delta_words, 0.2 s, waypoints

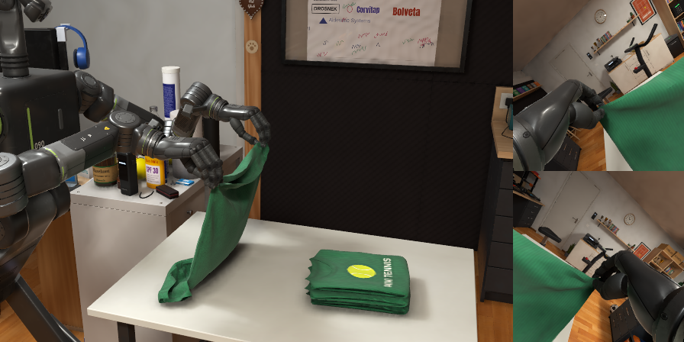R -91 417 1165, 55 82 -13, 80 -57 -20, 0, tips 16 46 121, 21 57 126, 4 53 124, -12 50 122, -28 52 110. L 9 418 1459, 52 82 -23, -75 57 33, 0, tips 17 -46 121, 23 -58 126, 4 -56 125, -12 -51 122, -28 -53 109. Base. Camera 1531, 0 32 95, 100 0 0

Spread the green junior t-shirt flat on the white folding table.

R right 1 up 27 away 3 tipnear 1 ccw 1 tipright 3t502521489i499483493m501495497r500500500l500500500 L right 1 up 28 away 3 tipnear 1 cw 1 tipright 3t502479489i497518493m500508496r500500500l500500500 B500500500
